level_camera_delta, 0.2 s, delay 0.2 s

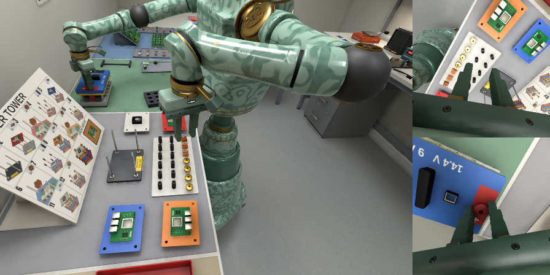R -467 518 898, 0 100 1, 71 0 -70, 23. L -20 363 429, 0 100 1, -87 0 -49, 28. Base. Camera 1488, 6 65 76, 100 -9 0

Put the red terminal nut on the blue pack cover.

R500502500500503500511 L500500500 B500500500
